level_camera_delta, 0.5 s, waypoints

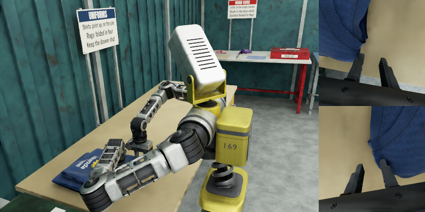R -125 728 1076, -1 100 1, -92 -1 40, 34. L -206 730 888, -2 100 0, 92 2 -40, 32. Base. Camera 1620, -2 37 93, 100 5 0

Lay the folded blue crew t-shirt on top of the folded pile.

R505500498500500499500 L504501498500500498500
